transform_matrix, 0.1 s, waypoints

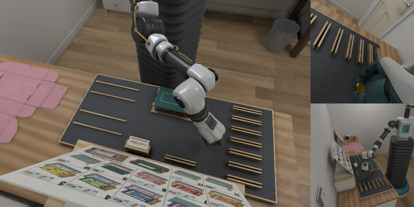R 547 -472 68, -3 -1 -100, 99 12 -3, 17, tips 16 30 125, 24 61 126, 5 63 125, -10 43 56, -22 41 51. Base. Camera 600 -789 725, -37 38 -85, 75 66 -3
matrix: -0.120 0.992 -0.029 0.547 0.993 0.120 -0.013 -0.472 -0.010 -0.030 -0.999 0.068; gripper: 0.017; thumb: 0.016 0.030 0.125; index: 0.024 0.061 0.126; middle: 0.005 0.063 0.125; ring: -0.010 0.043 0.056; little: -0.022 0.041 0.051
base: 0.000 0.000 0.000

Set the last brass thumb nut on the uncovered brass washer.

matrix: -0.366 0.930 -0.042 0.523 0.931 0.366 -0.015 -0.461 0.001 -0.045 -0.999 0.079; gripper: 0.003; thumb: 0.016 0.045 0.121; index: 0.022 0.053 0.123; middle: 0.005 0.054 0.122; little: -0.022 0.042 0.051
